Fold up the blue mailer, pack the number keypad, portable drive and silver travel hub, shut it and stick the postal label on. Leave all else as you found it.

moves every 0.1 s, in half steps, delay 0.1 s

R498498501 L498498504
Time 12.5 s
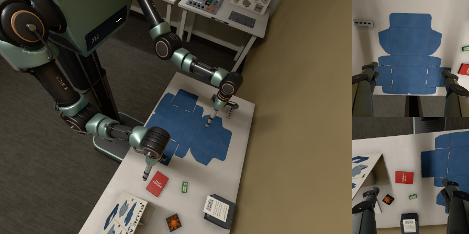C560 R501677296500600500542500591126t500425646i512574647m488574647e433645326 L572675359500600500458500409126t500575645i512426647m488426647e508619407

B501504501
B505516502
B510531504
B514544506
B516552508
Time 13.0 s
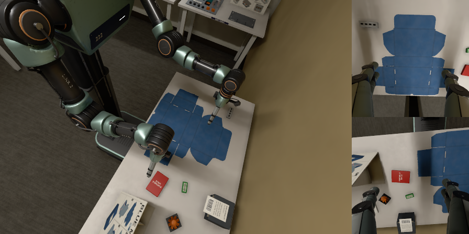C560 R510678304500600501541499591126t500425646i512574647m488574647e442645336 L579674368500600501459501409126t500575645i512426647m488426647e516619417

B517553508
B515548507
B512537506
B508524504
hold
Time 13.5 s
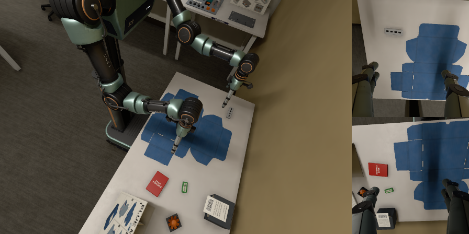C560 R530677327499600499539501592126t500425646i512574647m488574647e459645353 L599675393499600499461499408126t500575645i512426647m488426647e532619437

hold
hold
R498498501
L504500507
hold
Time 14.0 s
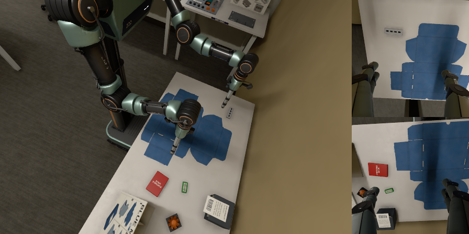C560 R529677324500600500539500592126t500425646i512574647m488574647e460645353 L597675390500600500461500408126t500575645i512426647m488426647e532619436

hold
hold
hold
hold
L497498502
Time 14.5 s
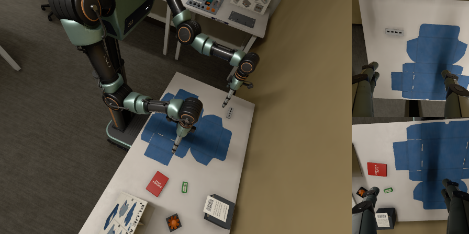C560 R529677325500600500539500592126t500425646i512574647m488574647e460645353 L598675391500600500461500408126t500575645i512426647m488426647e532619437

R499506503e504508500 L500508504e504504500
R500522504e504522500 L500522504e504520500
R499536503e504536500 L499536503e504532500
R498546501e503542501 L498546501e504538500
R498550501e501544502 L497550502e504540500
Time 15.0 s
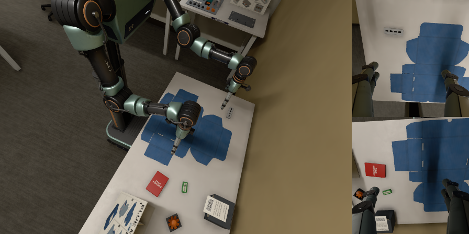C560 R529684325500600500539500592126t500425646i512574647m488574647e460650354 L598681391500600500461500408126t500575645i512426647m488426647e532623437

R498544501e503540501 L497544502e503538501
R499540503e503540501 L498540504e504538500
R499536503e504540500 L498534504e504536500
R499536503e504540500 L499536503e504538500
R498538501e503540498 L498540501e504538500
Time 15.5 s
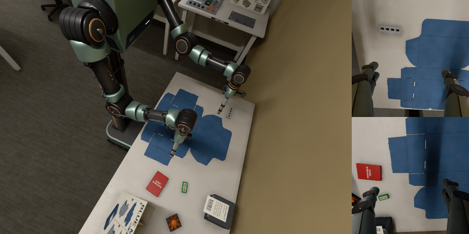C560 R529696325500600500539500592126t500425646i512574647m488574647e459661354 L598693391500600500461500408126t500575645i512426647m488426647e532635437

R498538501e502540499 L498538501e504538500
R498534501e504540500 L498534504e504538500
R498524504e506536499 L498522504e503536498
L498510504
L498500501
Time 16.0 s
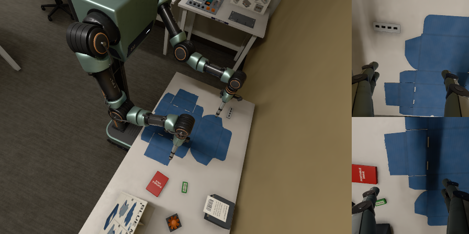C560 R529705325500600500539500592126t500425646i512574647m488574647e460673354 L598703391500600500461500408126t500575645i512426647m488426647e532647437

R498498501
hold
hold
R485504530506500494500t500504500i500496500m500496500 L488506503489524504500t500496500i500504500m500504500
R472510558512502488500t500512500i500488500m500488500 L479512503478548510500t500488500i500512500m500512500
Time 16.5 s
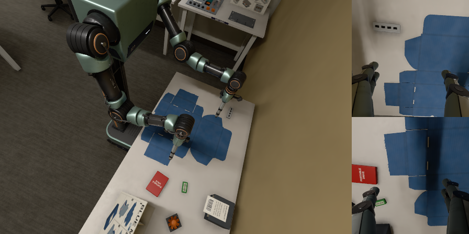C560 R529705326500600501539499592126t500425646i512574647m488574647e460673353 L597703391499600499459499409126t500575645i512426647m488426647e532646437

R464512570514504485500 L474514506472556512500t500488500i500512500m500512500
R462510569514506485500t500510499i500490499m500490499 L473514504470558508500t500490500i500511500m500511500
R460512567515506486500t500507499i500490499m500490499 L471516503465556504500t500493500i500511500m500511500
R461514564518508487500t500506500i500489500m500489500 L471520498464556502500t500494500i500511500m500511500
R462516562516510488500t500506500i500488500m500488500 L473522497464554498500t500495500i500511500m500511500
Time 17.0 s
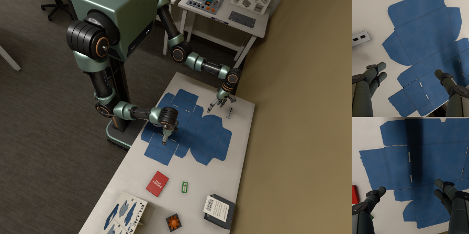C560 R519709346515598515543480588096t500442645i512555646m488555646e439677363 L589708390484595473418472450095t500559646i512446647m488446647e529655446

R460516563516510488500t500506500i500487500m500487500 L472524496462552494500t500494500i500511500m500511500
R458516564516510488500t500507500i500488500m500488500 L469528495460550491500t500493500i500511500m500511500
R456518563516512488500t500508500i500488500m500488500 L468532493458548488500t500492500i500510500m500510500
R455520561517514490500t500509500i500488500m500488500 L470534492456544484500t500491500i500505500m500505500
R456520560519516489500t500509500i500488500m500488500 L471538489454542481500t500491500i500503500m500503500
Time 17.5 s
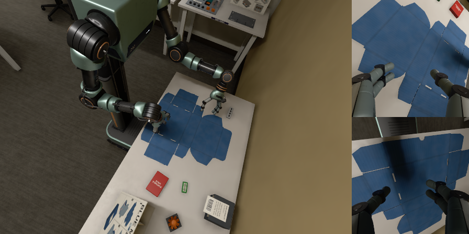C560 R509713361526593526548464580071t500451646i512538647m488538647e423675371 L582715388476584451404471498073t500550646i512460647m488460647e526661452

R457522557519518489500t500509500i500495500m500495500 L474540487454540476500t500491500i500502500m500502500
R454524557517520490500t500509500i500495500m500495500 L474544487453536472500t500498499i500506499m500506499
R452526556517522490500t500512500 L475548489454532464500t500499500i500501500m500501500
R451528554520524491500t500501500i500499500m500499500 L478546490456526465500t500495499i500503499m500503499
R449532551520526491500t500506499i500493499m500493499 L487526494473516478500t500497500i500498500m500498500
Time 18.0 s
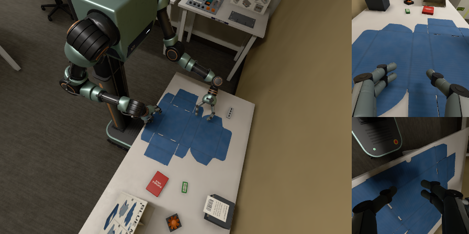C560 R498720376540585535557447563047t500465646i512529647m488529647e402666383 L576726384474565428407504537061t500542646i512464647m488464647e522666459

R450532545519528493500t500504500i500499500m500499500
R468518528511518496500 L500498500
Rt500502500i500501500m500501500
R498500501t500502500i500501500m500501500 L498498501499500498500
R500500500
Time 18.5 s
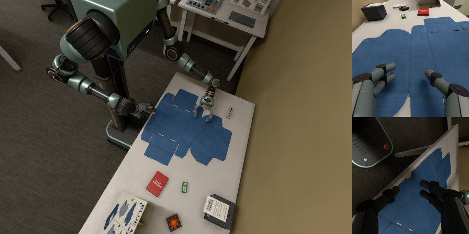C560 R490725384549579537563439547041t500469645i512527646m488527646e390656391 L575728383475561424410513540060t500539646i512462646m488462646e522666460

L498498501500500500500
hold
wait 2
R497498502 L497496502
hold
hold
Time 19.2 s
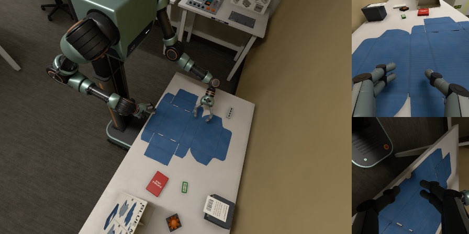C560 R490725384549579537563439547040t500471645i512528646m488528646e390656391 L574728383475561424409513540060t500539646i512462646m488462646e521667461

hold
L500518500
L500536500
L503540501502500499500
L503538501
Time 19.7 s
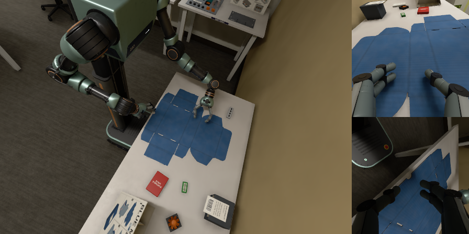C560 R490725384549579537563439547040t500471645i512528646m488528646e390656391 L574733383475561424410513540060t500539646i512462646m488462646e525664459

R498498501 L501528502
L498528504503498498500
Lt500498501
hold
R506502499
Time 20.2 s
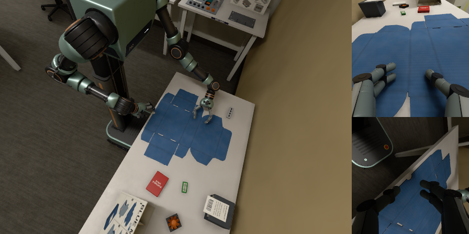C560 R489725384549579536563439548040t500471645i512528646m488528646e390656391 L575734383474560424409511541061t500540645i512462646m488462646e529662458

R510514497 L498526504506500494500t500497501
R515526494 L498526504508500493500
R517532493 Lt500497501m500499501
R517532493 L499526503503498494500
R524520490
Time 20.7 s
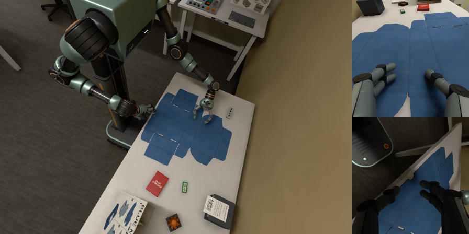C560 R491729383549579537563439548040t500471645i512528646m488528646e393658390 L575734382474562426410511541061t500540645i512462646m488462646e528662458

R528506488 Lt500496501
R522496490502500499500 L499528503
R518490492
R513486495502500496500
R510482494t500502500 Lm500501500
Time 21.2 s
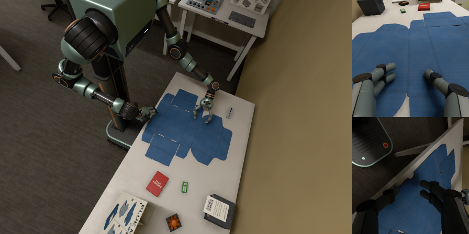C560 R494731382549579537563438547042t500469646i512528646m488528646e396661388 L575734383474562426409511541060t500538646i512462646m488461647e528662458

R508462493505498493500
R509438492507496489500t500504500 Lt500499500
R516418488510494485500t500505500 Lm500502500
R523406484512494481500t500506499
R534400478515492478500 Lt500499501
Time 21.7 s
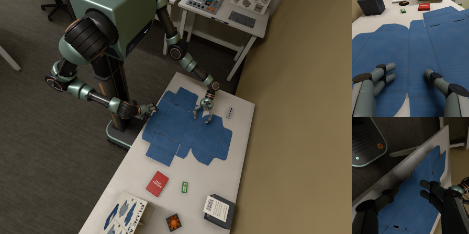C560 R495716381554572544557430544043t500467646i512528646m488528646e389658374 L575734383475562426409511540060t500538645i512462646m488461647e528662458

R543404475516492479500t500507499
R548408472517492481500t500501500
R554416469517494481500t500498500 Lt500499501m500502500
R559424466518494483500
R567428463518494483500 Lm500502501
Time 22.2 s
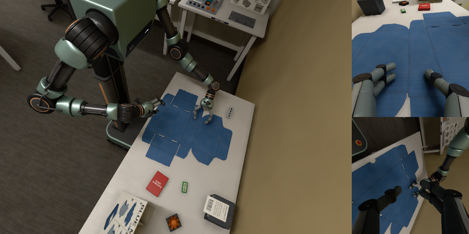C560 R507691374562554557540416536038t500472645i512528646m488528646e393653341 L575734382474562426409511541060t500539645i512462646m488462646e528662458

R575438461515494482500
R576448460515494482500
R559466470512496488500
R531486486506498494500
R485514511498502504500
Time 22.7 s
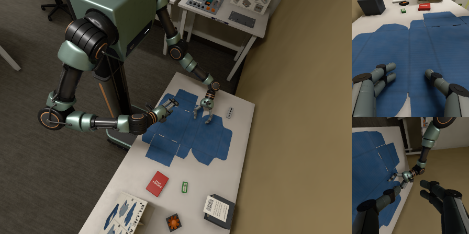C560 R523677365565538566527407527040t500471645i512528646m488528646e406658333 L575734382474562426409511540060t500540646i512462646m488463647e528662458

R446538531489506513500 Lm500501500
R433552539484506516500
R434560538484506516500
R443566533485506518500 Lm500501500
R447572533485506518500 Lt500498501
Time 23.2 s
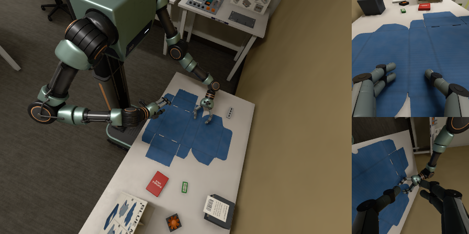C560 R508689373563552558538414535040t500471645i512528646m488528646e391654344 L575734382474562426409511541060t500539646i512462646m488462647e528662458

R453576530485506518500
R456580528485506518500
R456580528485506518500
R460572526489504516500
R474548515493502511500
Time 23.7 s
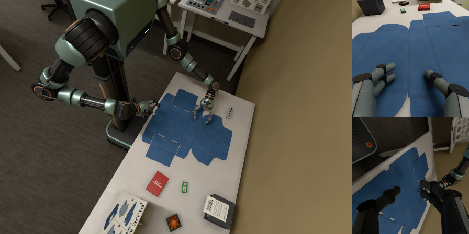C560 R496708380558567547552426542040t500471645i512528646m488528646e386655369 L575734382474562426409511541060t500539646i512462646m488462647e528662458

hold
R503502498 Lt500499500
hold
R503504498 Lm500502500
R502522499497500506500 L497530502503498494500
